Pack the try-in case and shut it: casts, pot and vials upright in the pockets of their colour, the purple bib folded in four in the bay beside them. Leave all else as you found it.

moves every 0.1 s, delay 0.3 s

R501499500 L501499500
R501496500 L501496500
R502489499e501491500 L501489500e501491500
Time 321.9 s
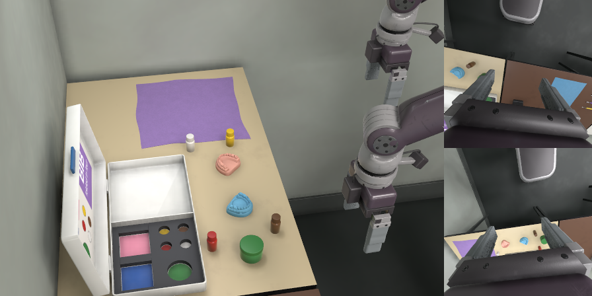C542 R585691508501600500520500402094e645600504 L564709427500600500521500402094e624617418

R502482499e500482500 L502482499e500482500
R502479500e499478500 L502479499e499478500
R501482500e498480500 L501482499e499481500
R501488500e499487500 L500488500e499488500
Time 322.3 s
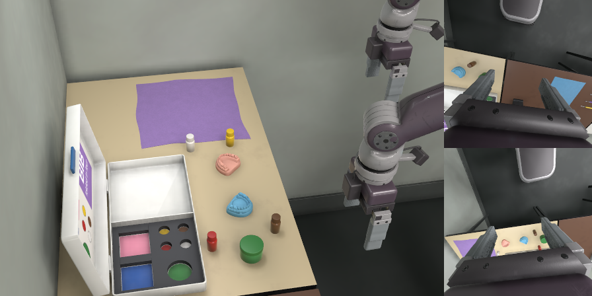C542 R585688508501600500520500402094e645599504 L564705427500600500521500402094e624615418

hold
R501499499
hold
hold
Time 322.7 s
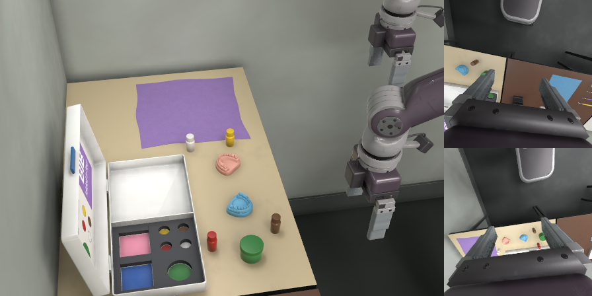C542 R585682508501600500520500402094e645590504 L564699427500600500521500402094e623608418

hold
B501498500
R501499500 B505494500
B510487499
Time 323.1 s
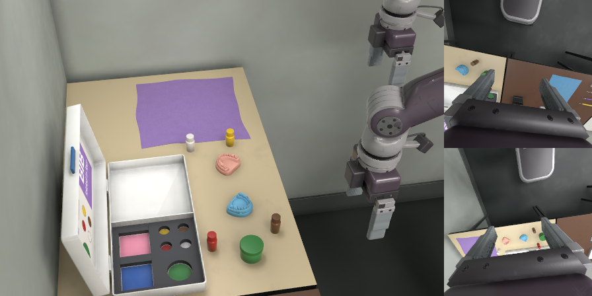C542 R585682508501600500520500402094e645591504 L564699427500600500521500402094e624608418

B516480499
B522473499
B527467499
B530462499
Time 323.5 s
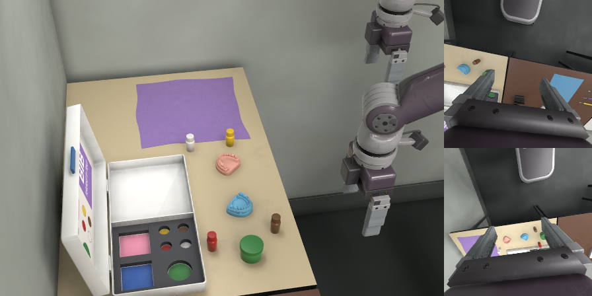C542 R582681510501600500520500402094e642591506 L561699429500600500521500402094e621608420

B534457498
B537453498
B540450498
B542447498
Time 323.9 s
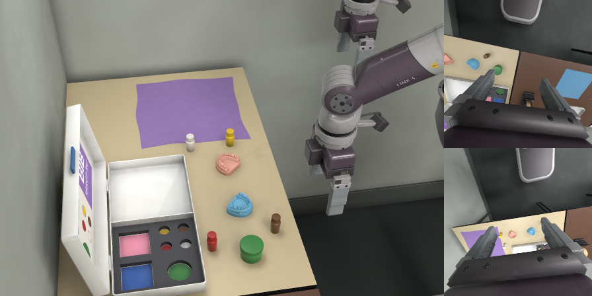C542 R567681523501600500520500402094e629591517 L545699442500600500520500402094e607608431

B544445498
B544444498
B544445498
B543446498
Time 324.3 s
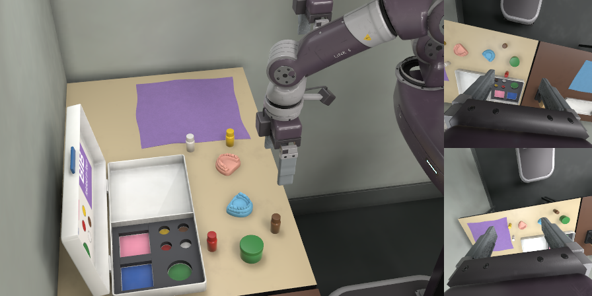C542 R546681542501600500519500402094e609591535 L524699461500600500520500402094e586608449

B542447498
B540450498
L502499499 B537454498
B533458498
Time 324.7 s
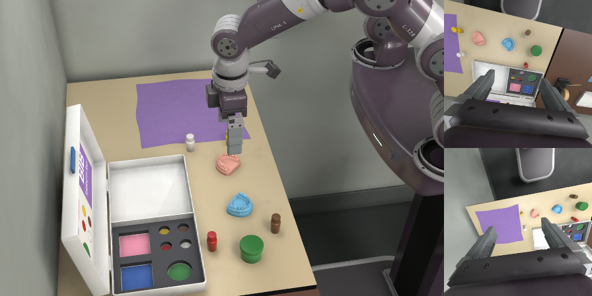C542 R523682563501600500518500402094e586591555 L500699482500600500519500402094e563608469

B529463498
B524469499
B520476499
B515482499
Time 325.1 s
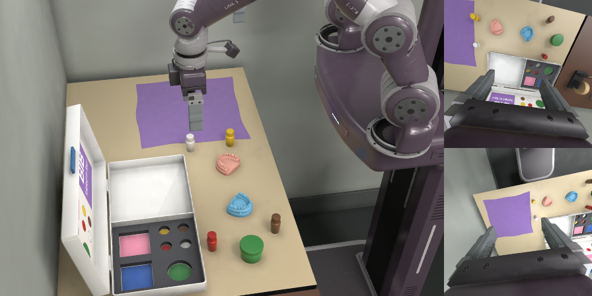C542 R505682580501600500518500402094e567590572 L481699499500600500518500402094e544607486

B509489499
hold
hold
hold
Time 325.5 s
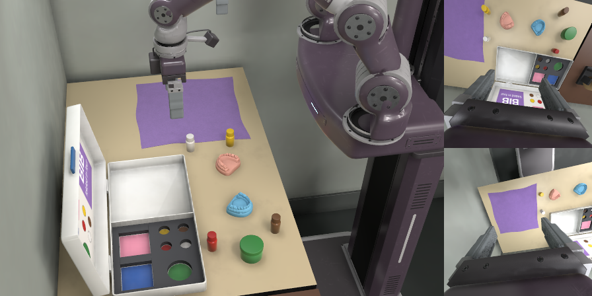C542 R495682588501600500518500402094e556590581 L472699508500600500518500402094e533607496

hold
hold
hold
hold
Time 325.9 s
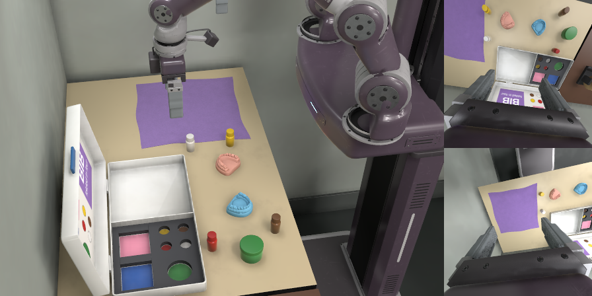C542 R496681588501600500518500402094e556590582 L472699507500600500518500402094e532607497

hold
hold
hold
R497509504500507500460 L510510496500504500488
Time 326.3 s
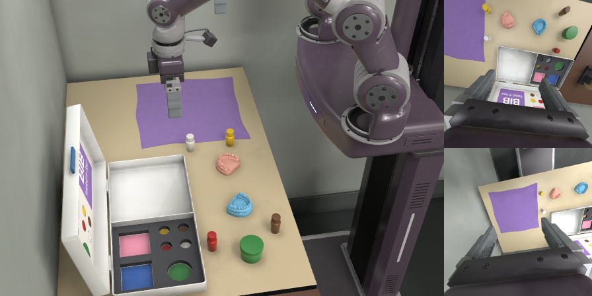C542 R495682588501600500518500402094e555591582 L472699508500600500518500402094e531608497

R493519509500514500460 L521522493500509500500
R492524512500517500460 L530531491500513500500
R492524512500518501488 L534535489500514500500
R492525512500518501500 L536537488500515500500
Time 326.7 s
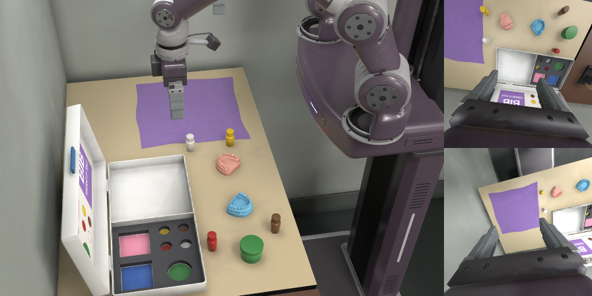C542 R494684590501600500511500401071e554591583 L475702507500600500514500401082e532607497

R491525512501518501500 L536537488500515500500
R491525512501519501500 L535538488500515500500
R491524512500519501500 L535538488500515500500
R491524512500518500500 L535538489500515500500
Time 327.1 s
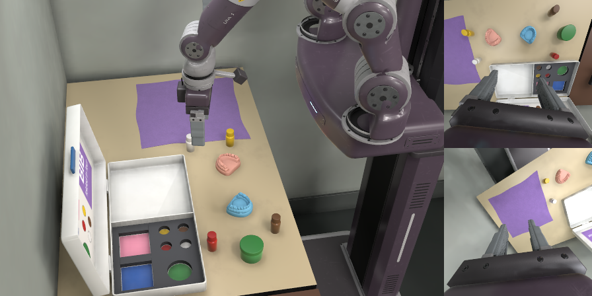C542 R490695595501600499485499401043e543593585 L489718502500600500492500400082e534607495

R491524512501518500500 L534539489500515500500
R491525512501518501500 L528543490500515500500
R491524512500518501500 L521544493500515500500
R491524512500518501500e487508506 L513539496500513500500e483532500
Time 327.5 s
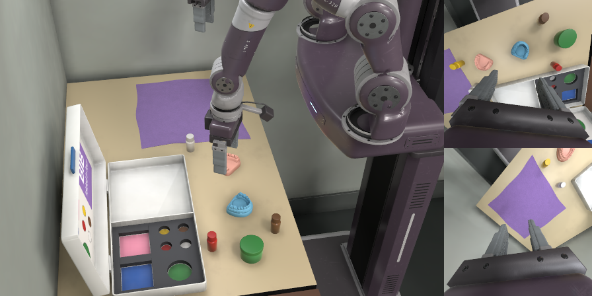C542 R486706600502600499458500409043e532597589 L504735498500600500470500405082e532612494

R491524512501518501500e478514510 L506530498500509500500e489527501
R492525512501518501500e476516512 L503516499500505501500
R492525512500518501500e478516512
R492524511500518501500e480519511
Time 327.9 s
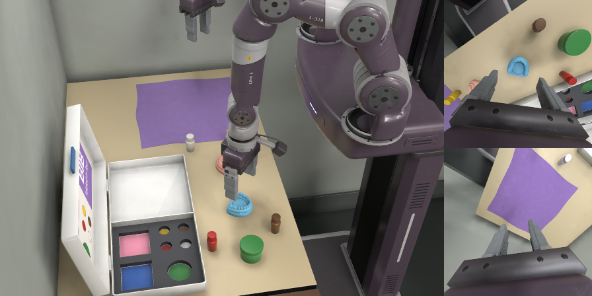C542 R481717605501600499436500424043e523603593 L511753495501600500451500413082e523625494

R492524511500518500500e481519510
R491524512501518500500e482520511
R491524512501518501500e483521510
R491524511500518501500e485521511
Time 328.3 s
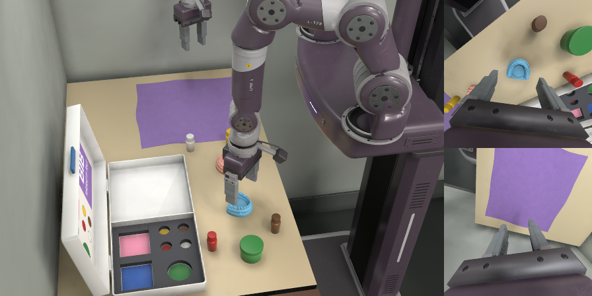C542 R477728610501600499417500444043e513611598 L512755495500600500449500414082e522628494

R492524511500518501500e486522511
R492522511500517501500e487521510
R493519510501514501500
R496511505501508501500
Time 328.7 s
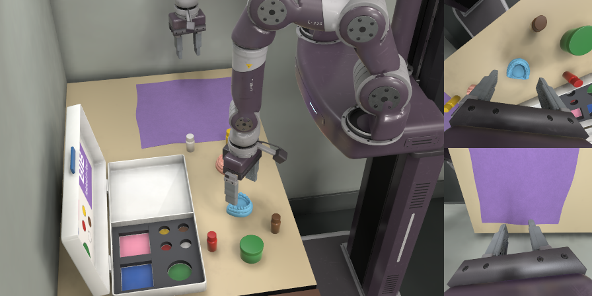C542 R473739615501600499405501468043e506620603 L511755495500600500449500414082e522628494

R500503501
R501499499500501500500
R501498499500500500500
hold
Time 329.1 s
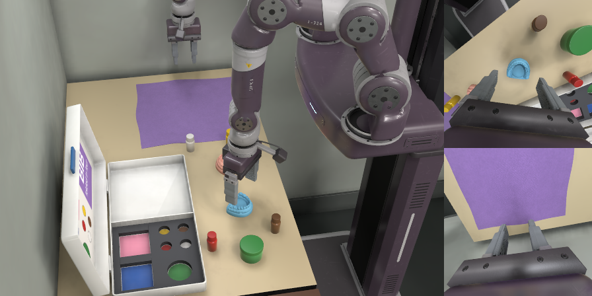C542 R470747619500600500401500485043e501627606 L511755495500600500449500414082e523628494

hold
hold
hold
hold
R502498499
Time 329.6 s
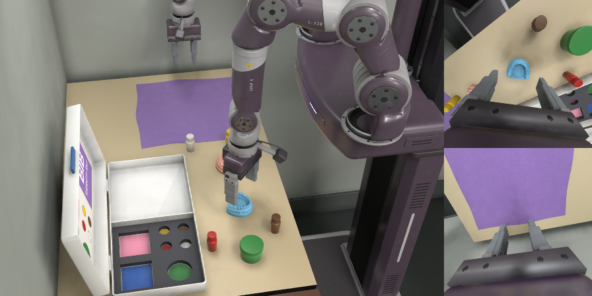C542 R470746619500600500401500485043e501627606 L511755495500600500449500414082e523628494

R502497499 L501499499
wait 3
L498513500500497500500
L496527501500496500500
Re499500500 L497530501500497500500e492530501
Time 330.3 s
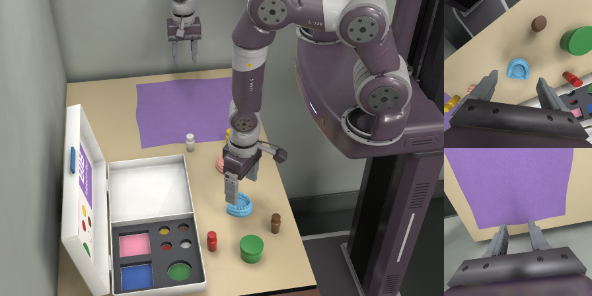C542 R471746619500600500401500485043e501627606 L512755495500600500449500414082e523628494

Re498500500 L498524500e500525500
L500513499
hold
hold
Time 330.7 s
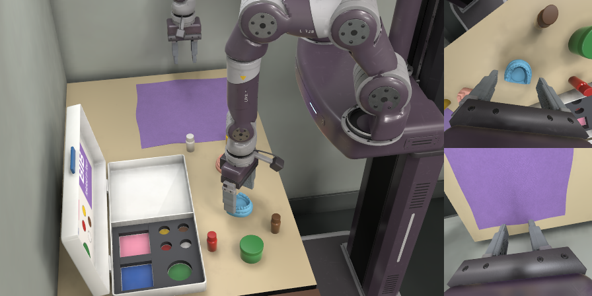C542 R471746619500600500401500485043e501627606 L510764495500600500452500412082e519637494

L501499500
L501499500500500500474
hold
hold
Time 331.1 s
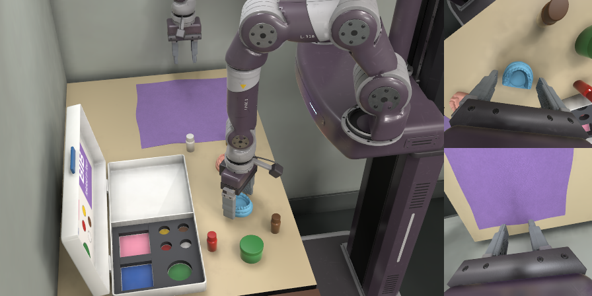C542 R471746619500600500401500485043e501627606 L510768495500600500453500412082e519641494

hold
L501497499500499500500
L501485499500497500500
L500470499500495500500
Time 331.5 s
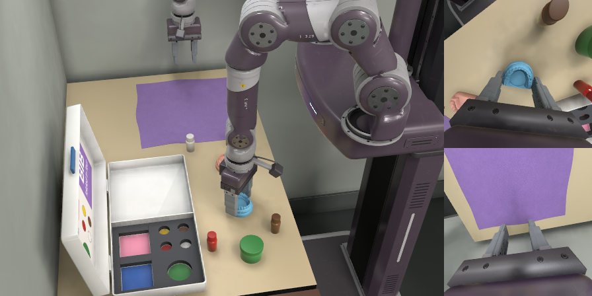C542 R471746619500600500401500485043e501627606 L510768495500600500453500412061e519641494

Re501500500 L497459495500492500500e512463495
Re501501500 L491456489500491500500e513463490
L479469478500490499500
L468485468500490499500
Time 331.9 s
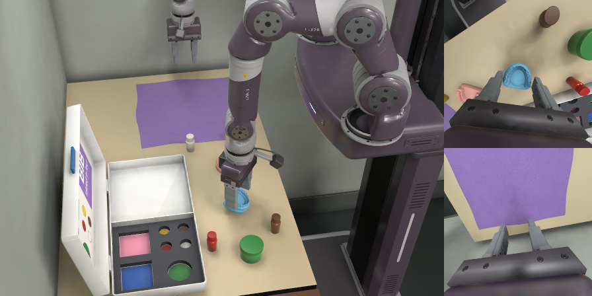C542 R471746619500600500401500485043e501627606 L510759495500600500458500409062e521635494

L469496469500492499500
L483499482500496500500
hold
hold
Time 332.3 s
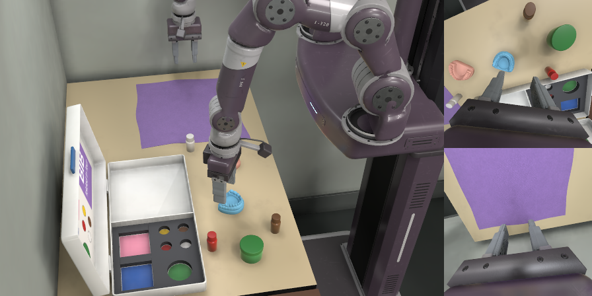C542 R471746619500600500401500485043e501627606 L499748485500600501471501404056e524625487

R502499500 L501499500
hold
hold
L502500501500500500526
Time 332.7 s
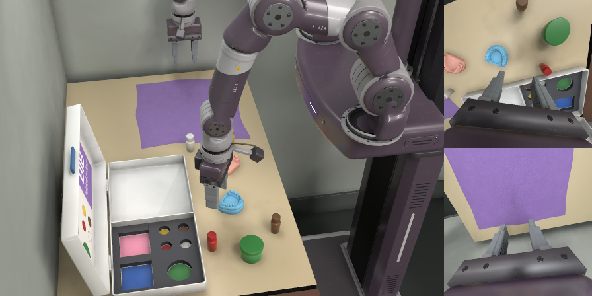C542 R471746619500600500401500485043e501627606 L497748483500600501473501404056e523625484

L507499511500503500500
L512500522500505500500
L517503531500507500500
L518508533500509500500
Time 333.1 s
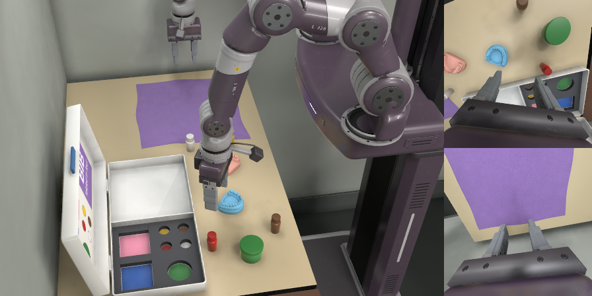C542 R471746619500600500401500485043e501627606 L497748484500600500473500404081e522626484

L513515523500508501500
L507519511501506500500
L503513503501503500500
hold
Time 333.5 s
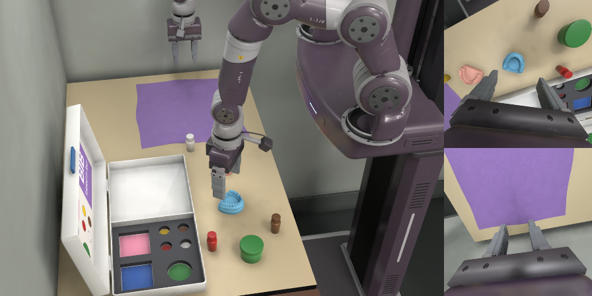C542 R471746619500600500401500485043e501627606 L503751496500600500462500408082e523626493

hold
hold
hold
hold
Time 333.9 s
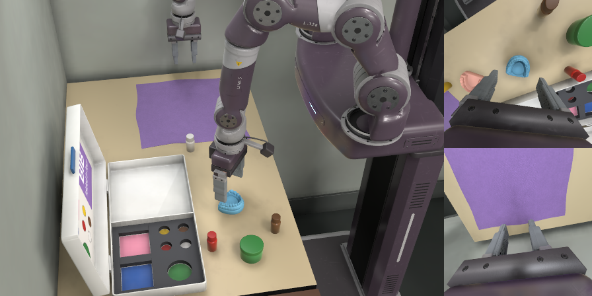C542 R471746619500600500401500485043e501627606 L504755498500600500458500409082e521630495

hold
L501513499500501500500
L502527499500502500500
L502530499
L501524499
